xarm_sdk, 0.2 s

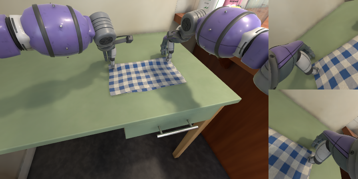R 773 -97 827, 5 2 -100, 94 33 6, 40, tips 15 20 124, 21 76 125, 4 76 125, -12 76 121. L 684 159 827, 6 2 -100, -95 -30 -6, 44, tips 15 -19 124, 21 -76 126, 4 -78 125, -13 -75 121. Base. Head 6 46. Camera 208 8 1147, 69 7 -72, 10 -100 0
right.set_servo_cartesian([772.9, -97.2, 826.7, 176.6, -0.2, 109.1])
right.set_gripper_position(359)
right.move_thumb(15.1, 20.4, 124.1)
right.move_index(21.2, 75.6, 125.3)
right.move_middle(3.9, 76.1, 125.2)
right.move_ring(-12.4, 75.8, 121.3)
left.set_servo_cartesian([683.8, 159.2, 826.9, -176.5, 0.2, -72.6])
left.set_gripper_position(387)
left.move_thumb(15.0, -18.5, 124.3)
left.move_index(21.3, -76.4, 125.7)
left.move_middle(4.3, -78.0, 125.3)
left.move_ring(-12.6, -75.4, 121.4)
base.move(0.0, 0.0, 0.0)
head.move(5.7, 45.9)

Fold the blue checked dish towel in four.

right.set_servo_cartesian([772.3, -97.7, 826.2, 176.9, -0.3, 109.1])
right.set_gripper_position(342)
right.move_thumb(15.1, 21.4, 124.1)
right.move_index(21.2, 73.7, 125.2)
right.move_middle(3.9, 75.3, 125.3)
right.move_ring(-12.4, 71.9, 121.3)
left.set_servo_cartesian([681.7, 159.0, 825.9, -176.8, 0.3, -72.6])
left.set_gripper_position(300)
left.move_thumb(15.0, -21.5, 124.3)
left.move_index(21.3, -71.4, 125.7)
left.move_middle(4.3, -73.0, 125.3)
left.move_ring(-12.6, -72.4, 121.3)
base.move(0.0, 0.1, 0.0)
head.move(5.6, 45.8)
